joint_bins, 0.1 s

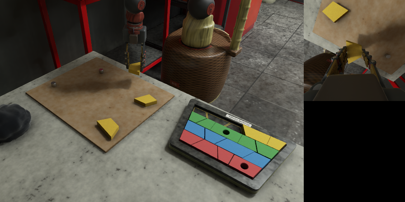R joints 9 -7 35 114 -1 37 -44, 432 -70 108, 1 -2 -100, 58 -82 2, 50. Torso joints 103. Base. Camera 1137 609 709, -60 -49 -64, -65 76 2

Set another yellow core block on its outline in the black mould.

119 127 128 129 128 127 153 86 128 128 128 128
